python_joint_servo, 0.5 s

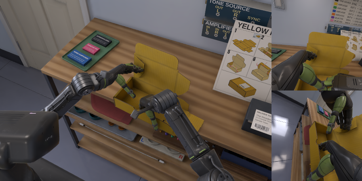R joints 65 31 -61 100 67 -74 5, 500 -52 800, -2 -5 -100, 58 81 -5, 96, tips 15 -12 123, 21 105 125, 5 106 125, -13 107 122, -28 104 102. L joints 41 20 -31 113 24 -70 72, 565 31 903, 32 -68 -66, -95 -24 -21, 96, tips 15 12 123, 23 -103 125, 4 -106 125, -13 -107 122, -27 -103 103. Torso joints 269. Base. Camera -51 -345 1704, 55 34 -76, 47 -88 -6
right.servo_j([1.132, 0.545, -1.057, 1.738, 1.169, -1.296, 0.093])
right.gripper.move(0.096)
right.move_thumb(0.015, -0.012, 0.123)
right.move_index(0.021, 0.105, 0.125)
right.move_middle(0.005, 0.106, 0.125)
right.move_ring(-0.013, 0.107, 0.122)
right.move_little(-0.028, 0.104, 0.102)
left.servo_j([0.720, 0.345, -0.540, 1.970, 0.423, -1.223, 1.256])
left.gripper.move(0.096)
left.move_thumb(0.015, 0.012, 0.123)
left.move_index(0.023, -0.103, 0.125)
left.move_middle(0.004, -0.106, 0.125)
left.move_ring(-0.013, -0.107, 0.122)
left.move_little(-0.027, -0.103, 0.103)
torso.move(0.269)
base.move(0.000, 0.000, 0.000)

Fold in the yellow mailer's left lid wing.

right.servo_j([1.133, 0.535, -1.070, 1.718, 1.173, -1.312, 0.090])
right.move_index(0.021, 0.105, 0.124)
right.move_middle(0.003, 0.106, 0.126)
left.servo_j([0.668, 0.467, -0.523, 2.156, 0.508, -1.288, 1.237])
left.move_index(0.021, -0.106, 0.124)
left.move_middle(0.004, -0.107, 0.125)
left.move_little(-0.028, -0.104, 0.103)
